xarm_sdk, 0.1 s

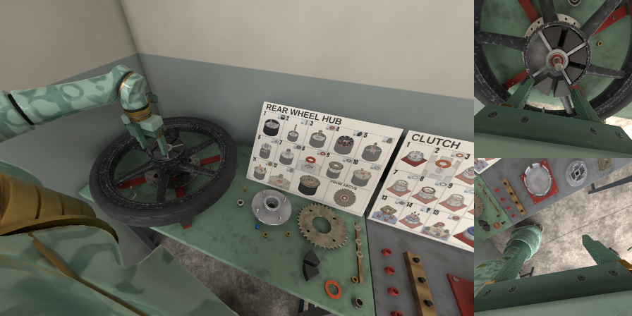R 314 -476 381, 1 0 -100, 0 -100 0, 110. L 342 529 174, 0 0 -100, 22 -97 0, 74. Base. Head 35 45. Camera 135 47 570, 58 41 -71, 57 -82 0
right.set_servo_cartesian([313.6, -476.3, 380.6, -179.8, -0.6, 0.0])
right.set_gripper_position(850)
left.set_servo_cartesian([342.3, 529.0, 174.3, -180.0, 0.3, 12.9])
left.set_gripper_position(573)
base.move(0.0, 0.0, 0.0)
head.move(34.9, 45.0)

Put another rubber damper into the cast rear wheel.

right.set_servo_cartesian([313.4, -476.5, 380.8, -179.8, -0.6, 0.0])
left.set_servo_cartesian([342.5, 529.7, 172.2, -180.0, 0.3, 12.6])
left.set_gripper_position(540)
base.move(0.0, -0.1, 0.0)
head.move(34.8, 45.0)
